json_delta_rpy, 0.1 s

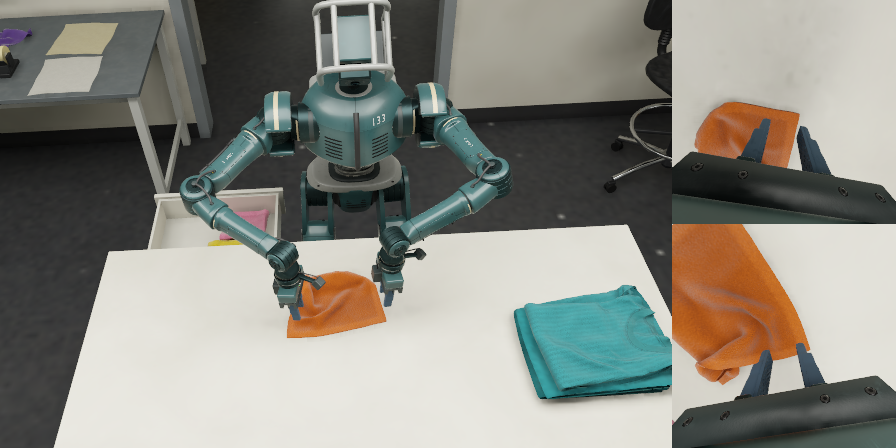R 494 -185 873, 3 9 -99, 98 -18 2, 34. L 467 52 877, 1 -9 -100, 99 12 0, 38. Base. Camera 1572 -74 2281, -70 0 -71, 4 100 -4

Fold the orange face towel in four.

{"right": {"position": {"x": 2.6, "y": -3.9, "z": -0.3}, "rotation": {"roll": -0.2, "pitch": 0.2, "yaw": 2.1}}, "left": {"position": {"x": 0.7, "y": -2.6, "z": -1.0}}}
